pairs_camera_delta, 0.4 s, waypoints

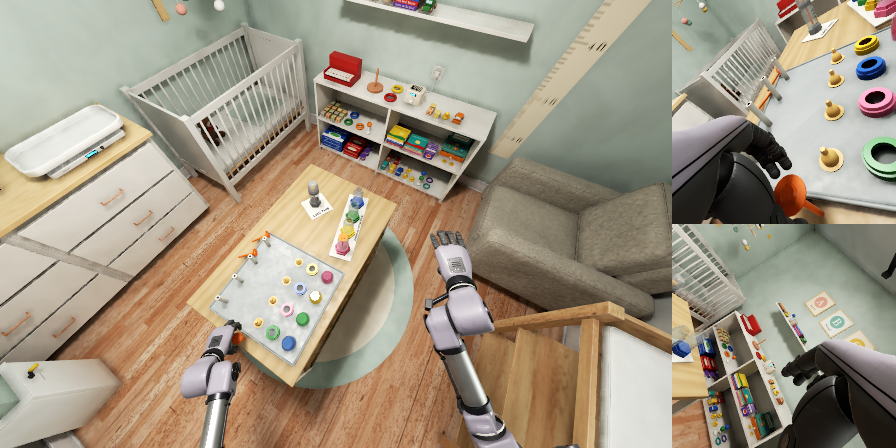R 315 92 677, 30 -3 96, -19 -98 3, 96, tips 15 -12 123, 26 105 124, 5 106 125, -16 106 122, -40 102 103. L -366 420 824, 0 48 88, 15 87 -48, 50, tips 15 -14 124, 23 -79 125, 5 -79 126, -11 -40 66, -27 -38 60. Base. Camera 1800, 0 -49 -87

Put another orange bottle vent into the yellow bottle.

R: position x=-1 y=+0 z=-1 rotation rx=-0.4 ry=-0.1 rz=+0.8 | L: position x=-2 y=+0 z=+0 rotation rx=+0.0 ry=-0.2 rz=+0.1 grip=-10 thumb thumb_x=+0 thumb_y=-5 thumb_z=+0 index index_x=+0 index_y=+5 index_z=+0 middle middle_x=+0 middle_y=+6 middle_z=+0 ring ring_x=+0 ring_y=+0 ring_z=+0 little little_x=+0 little_y=+0 little_z=+0 | base forward=+0 left=+0 turn_left=+0.0
